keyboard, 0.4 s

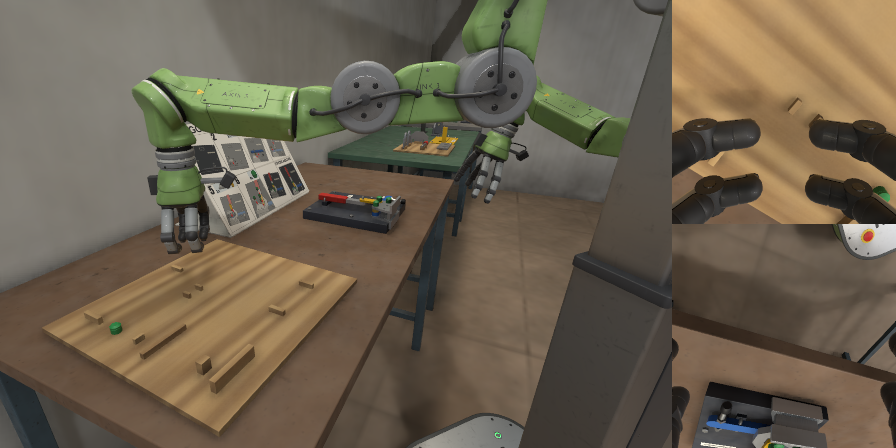R 369 279 930, -35 94 1, -2 0 -100, 126, tips 18 -74 147, 18 74 147, -18 74 147, -18 -74 147. L -260 296 587, 1 100 0, 16 0 -99, 26, tips 19 21 131, 18 -21 131, -18 -20 130, -18 21 131. Base. Camera 391, 0 39 92, 100 -1 0

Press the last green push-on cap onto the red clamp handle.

L> a46 f3 s63 q11
